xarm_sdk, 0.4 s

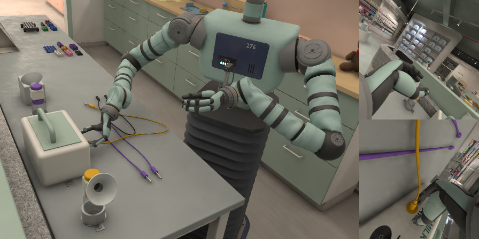R 458 -373 48, 73 -57 -38, 48 82 -31, 23, tips -4 10 101, 13 46 106, 5 45 102. L 447 -32 314, 45 -89 -8, -89 -44 -6, 26, tips 13 -20 104, 18 -58 105, 3 -59 105. Base. Camera 1175 250 708, -80 -32 -51, -43 90 11
right.set_servo_cartesian([458.0, -372.5, 47.7, -141.4, 60.7, -175.5])
right.set_gripper_position(245)
right.move_thumb(-4.2, 9.9, 101.1)
right.move_index(13.4, 46.4, 106.1)
right.move_middle(5.0, 45.0, 102.2)
left.set_servo_cartesian([446.6, -32.0, 313.5, -143.3, -84.2, -100.1])
left.set_gripper_position(270)
left.move_thumb(12.6, -20.2, 104.4)
left.move_index(17.5, -58.3, 105.1)
left.move_middle(3.5, -58.5, 104.9)
base.move(0.0, 0.0, 0.0)

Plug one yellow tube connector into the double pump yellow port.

right.set_servo_cartesian([457.8, -373.5, 48.1, -141.3, 60.4, -175.5])
right.set_gripper_position(87)
right.move_thumb(-4.2, 11.9, 101.1)
right.move_index(14.2, 47.8, 106.5)
right.move_middle(4.6, 39.6, 99.9)
left.set_servo_cartesian([446.1, -34.2, 314.0, -142.5, -84.1, -100.9])
left.set_gripper_position(274)
left.move_thumb(12.5, -19.6, 104.0)
left.move_index(17.5, -58.1, 105.2)
left.move_middle(3.5, -58.7, 104.8)
base.move(0.1, -0.1, 0.0)
